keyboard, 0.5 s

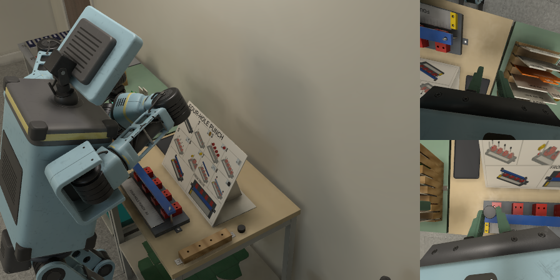R -326 1103 1453, 32 89 33, 71 0 -70, 26. L -401 1099 1602, 1 100 0, -52 1 85, 30. Base. Camera 1280, -2 60 80, 100 4 0

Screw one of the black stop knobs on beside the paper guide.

R> a30 f43 w10 q15 x26
